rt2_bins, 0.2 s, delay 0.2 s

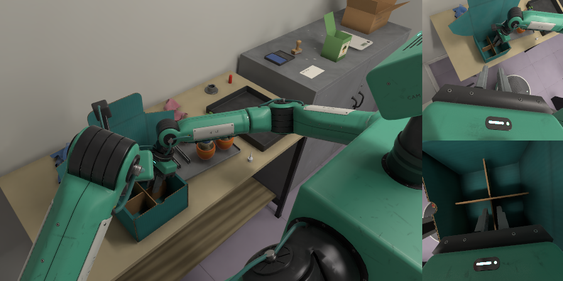R 628 133 79, -1 37 -93, 100 2 0, 20. L 430 296 433, 47 -33 -82, -56 -83 1, 22. Base. Camera 31 467 906, 52 -52 -68, -68 -74 4

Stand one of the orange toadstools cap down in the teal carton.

0 129 108 149 132 127 112 190 128 128 128 128 128 128 204 128 128 128
